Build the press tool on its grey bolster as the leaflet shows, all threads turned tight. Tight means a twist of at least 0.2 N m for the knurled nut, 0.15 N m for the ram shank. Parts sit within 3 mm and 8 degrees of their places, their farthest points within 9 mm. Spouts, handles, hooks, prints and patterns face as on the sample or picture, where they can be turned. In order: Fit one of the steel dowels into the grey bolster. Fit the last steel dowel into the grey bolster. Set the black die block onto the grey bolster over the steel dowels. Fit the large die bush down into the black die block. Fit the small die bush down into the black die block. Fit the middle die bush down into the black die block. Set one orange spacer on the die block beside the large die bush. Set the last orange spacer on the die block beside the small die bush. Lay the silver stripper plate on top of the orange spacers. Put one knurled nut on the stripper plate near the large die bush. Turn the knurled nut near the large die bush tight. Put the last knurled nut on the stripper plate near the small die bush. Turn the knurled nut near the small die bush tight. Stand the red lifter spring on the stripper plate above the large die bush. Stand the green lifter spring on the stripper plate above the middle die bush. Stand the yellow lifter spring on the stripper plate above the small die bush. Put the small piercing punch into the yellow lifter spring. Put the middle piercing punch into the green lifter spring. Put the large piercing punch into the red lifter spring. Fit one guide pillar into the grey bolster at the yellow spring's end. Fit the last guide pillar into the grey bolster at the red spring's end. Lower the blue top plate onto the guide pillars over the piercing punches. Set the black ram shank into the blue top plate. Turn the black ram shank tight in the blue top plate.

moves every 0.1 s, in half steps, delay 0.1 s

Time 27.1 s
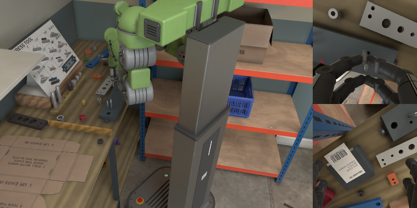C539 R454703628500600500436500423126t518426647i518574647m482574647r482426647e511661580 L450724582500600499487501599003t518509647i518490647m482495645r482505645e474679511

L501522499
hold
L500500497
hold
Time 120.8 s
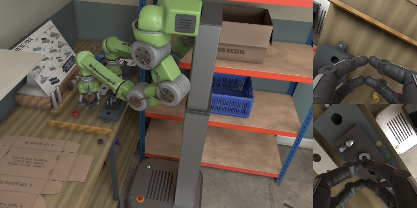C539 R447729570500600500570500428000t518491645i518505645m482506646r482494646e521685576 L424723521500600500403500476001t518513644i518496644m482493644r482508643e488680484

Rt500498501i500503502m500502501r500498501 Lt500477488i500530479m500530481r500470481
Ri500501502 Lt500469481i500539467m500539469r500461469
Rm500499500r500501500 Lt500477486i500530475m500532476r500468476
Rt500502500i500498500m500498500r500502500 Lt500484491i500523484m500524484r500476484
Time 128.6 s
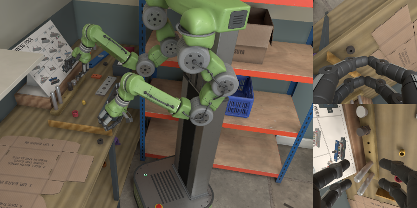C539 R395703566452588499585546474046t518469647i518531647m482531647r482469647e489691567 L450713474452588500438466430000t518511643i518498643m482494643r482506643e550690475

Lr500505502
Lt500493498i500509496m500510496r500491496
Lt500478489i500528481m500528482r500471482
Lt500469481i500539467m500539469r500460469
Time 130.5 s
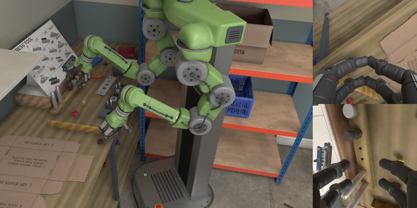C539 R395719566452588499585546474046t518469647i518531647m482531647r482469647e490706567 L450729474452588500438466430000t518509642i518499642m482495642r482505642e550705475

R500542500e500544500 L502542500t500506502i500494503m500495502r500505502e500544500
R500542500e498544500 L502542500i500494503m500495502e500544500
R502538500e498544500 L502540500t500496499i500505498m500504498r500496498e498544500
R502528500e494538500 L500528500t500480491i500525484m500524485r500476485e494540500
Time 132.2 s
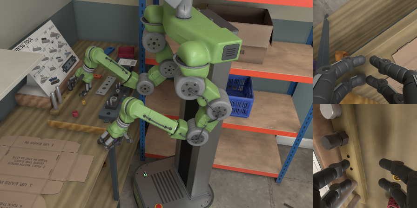C539 R395733566452588499585546474046t518469647i518531647m482531647r482469647e489720567 L450743474452588500438466430003t518513645i518494645m482492645r482509644e550720475

Lt500497500i500503500m500503500r500497500 E408479
Li500503500 E434484
Lt500498501r500497500
Lm500502500
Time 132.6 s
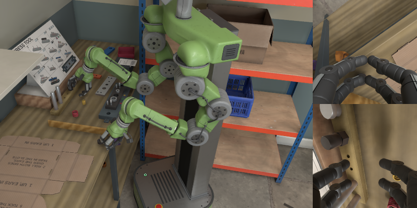C539 R395733566452588499585546474046t518469647i518531647m482531647r482469647e489720567 L450743474452588499438466430000t518511645i518497645m482493645r482507645e550720475

Lt500498500i500502499m500503499
Lm500503499
Lr500497499
Lm500503499
Li500503499
R501488502500502500500 Lt500498500
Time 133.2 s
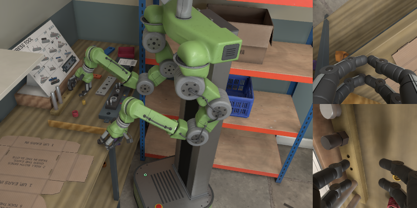C539 R395733566452588499585546474046t518469647i518531647m482531647r482469647e489720567 L450743474452588500438466430000t518510646i518497645m482493646r482507645e550720475

R502472508500504500500
R500462531497514499500
R498464562494528496500
R497474587491540496500 Lt500498499
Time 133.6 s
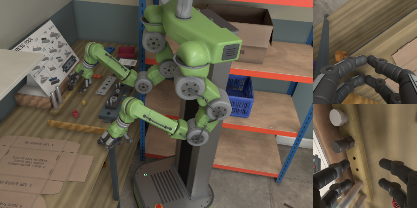C539 R395726572453588503582544463046t518469647i518531647m482531647r482469647e486717568 L450743474452588500438466430000t518510646i518497646m482493646r482507645e550720475

R496488603490546498500
R496496607491550500500 Lm500504499r500496499
R496500607493552499500
R496500607494552501500
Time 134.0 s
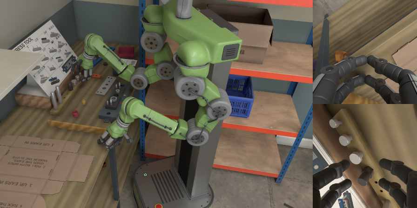C539 R394725592457589511567540437046t518469647i518531647m482531647r482469647e483714570 L450743474452588500438466430000t518510646i518496646m482494646r482507645e550720475

R496500607495550503500
R496500607495550503500
R497498609496552505500
R497498609495552507500
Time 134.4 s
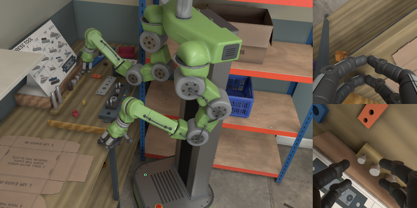C539 R393725619462590522535536413046t518469647i518531647m482531647r482469647e475711578 L450743474452588500438466430000t518510646i518496646m482494646r482507646e550720475

R496500607496552509500
R496500607498550510500
R496500607499550512500
R496500607500550513500
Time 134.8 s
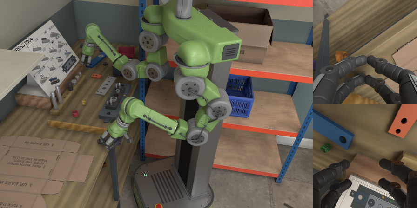C539 R392726639466589531503534406046t518469647i518531647m482531647r482469647e471709584 L450743474452588500438466430000t518510646i518496646m482494646r482507646e550720475

R495498606500550513500
R496498607501550515500e469492545 Le500498500
R496498607500548518500
R496498607501548520500
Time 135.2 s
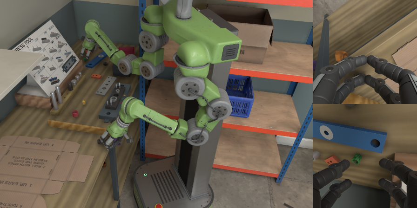C539 R391726663471586541465531411046t518469647i518531647m482531647r482469647e465706593 L450743474452588500438466430000t518510646i518496646m482494646r482507646e550720475

R496498607503548519500
R495500606504548521500
R495498606505548522500
R495498606506546524500
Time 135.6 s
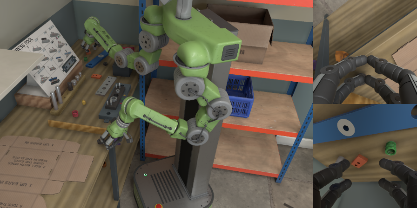C539 R390726686476583551433524430046t518469647i518531647m482531647r482469647e459702604 L450743474452588500438466430000t518510646i518496646m482494646r482507646e550720475

R496498607506546524500
R495498608505544527500
R495498606507544528500
R495512592506538526500
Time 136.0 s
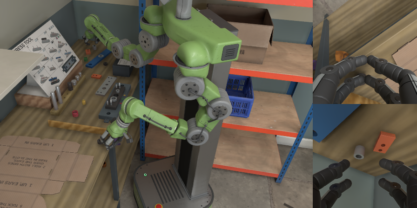C539 R389726713481577561408509461046t518469647i518531647m482531647r482469647e453691618 L450743474452588500438466430000t518510646i518496646m482494646r482507646e550720475

R496530576506530521500
R497538547505518513500
R498538519504508507500 Lr500497499
R499526503
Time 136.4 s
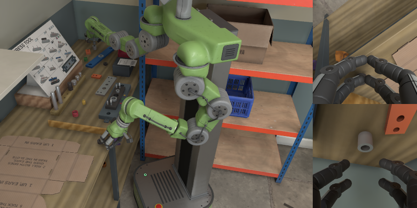C539 R389734724484574566403500476046t518469647i518531647m482531647r482469647e450685625 L450743474452588499438466430000t518510646i518496646m482494646r482507646e550720475

R501508497
hold
Lr500496499
hold
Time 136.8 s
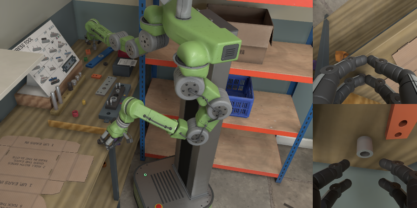C539 R389735724483573566403500476046t518469647i518531647m482531647r482469647e450686624 L450743474452588499438466430000t518510646i518496646m482494646r482507646e550720475

hold
hold
Lr500497498
hold
hold
R503496496 Lr500497499
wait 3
R502508499t500504500i500496500m500496500r500504500 Lr500496499
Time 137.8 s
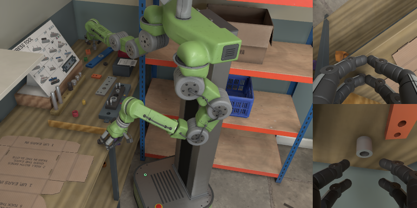C539 R389735724483573566403500476046t518469647i518531647m482531647r482469647e450686624 L450743474452588499438466430000t518510646i518496646m482494646r482507646e550720475

R502520499t500505500i500495500m500495500r500505500
R502524499t500505500i500494500m500495500r500505500
R504520498t500505500i500494500m500495500r500505500
R504512498t500505500i500495500m500495500r500505500
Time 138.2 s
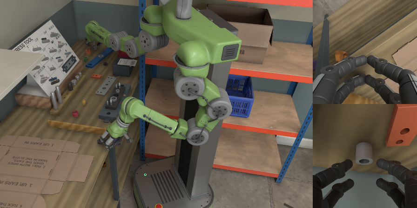C539 R388740724483573566403500476034t518475647i518525647m482526647r482474646e450686624 L450743474452588499438466430000t518510646i518496646m482494646r482507646e550720475

R504502498500500500500t500505500i500494500m500495500r500505500
Rt500505500i500494500m500495500r500505500
Rt500505500i500494500m500495500r500505500
Rt500501500i500499500m500495500r500505500 Lr500497498
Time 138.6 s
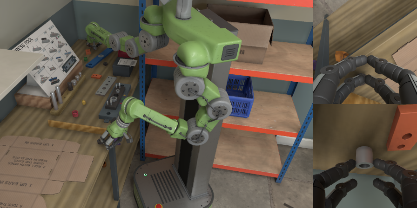C539 R389741724483573566403500476025t518479647i518520647m482520647r482479646e450686625 L450743474452588499438466430000t518510646i518496646m482494646r482507646e550720475

Rm500495500r500505500
Rt500500499m500495500r500505500
Ri500499499m500495500r500505500
Rm500495500r500505500
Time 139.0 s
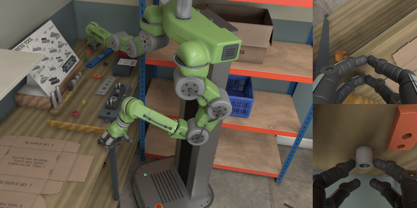C539 R389741724483573566403500476026t518479647i518521647m482515647r482485647e450686625 L450743474452588499438466430000t518510646i518496646m482494646r482507646e550720475

Rm500495500r500505500
Rm500495500r500505500
Rm500495500r500505500
Rm500495500r500505500
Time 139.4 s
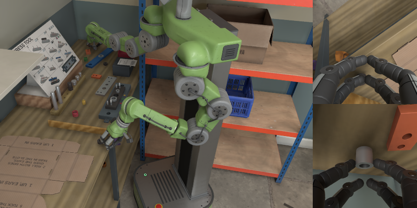C539 R389741724483573566403500476026t518479647i518521647m482508647r482491647e450686625 L450743474452588499438466430000t518510646i518496646m482494646r482507646e550720475

Rt500502500i500497499m500498499r500502499
Rt500506498i500490497m500492496r500507496
Rt500511497i500484495m500487493r500513493
Rt500512495i500483493m500485492r500515492
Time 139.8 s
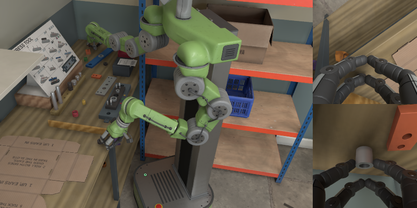C539 R389741724483573566403500476023t518480646i518519646m482506646r482494646e450686625 L450743474452588499438466430000t518510646i518496646m482494646r482507646e550720475

Rt500512496i500483494
L504498498
R502490499e499490503 L504492498e500492500
R502478499e499478503 L502482499e500482500
R504464498e499468503 L502468499e497470499
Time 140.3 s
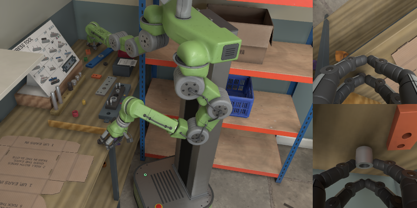C539 R388739724483573566403500476022t518481646i518519646m482505645r482494645e449684625 L450741474452588499438466430000t518510646i518496646m482494646r482507646e550718475

R504454498e500462500 L502458499r500496499e496464500
R504450498e500460500 L504454498e496462500
R504454498e498460501 L502456499e497462499
R503458496e498460501 L501460497e497460499
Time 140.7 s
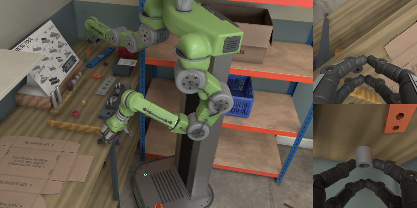C539 R389730724483573566403500476022t518481646i518519646m482505645r482494645e450677625 L450732474452588499438466430000t518510646i518496646m482494646r482507646e549710475

R503458496e498458501 L502460499e500460500
R504456498e499456503 L504458498e500460500
R504454498e499456503 L504458498e500460500
R504456498e499458503 L504462498e500460500
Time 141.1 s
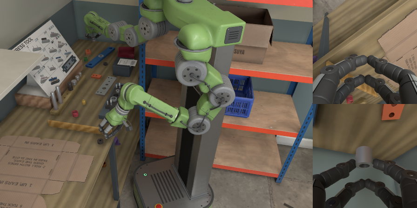C539 R389722724483573566403500476022t518481646i518519646m482505645r482494645e450670624 L450724474452588499438466430000t518510646i518496646m482494646r482507646e549704475

R504456498e498458501 L502460499e499460498
R504456498e499458503 L502458499e497460499
R504456498e499458503 L502458499e499460498
R503458496e498458501 L504462498e500460500
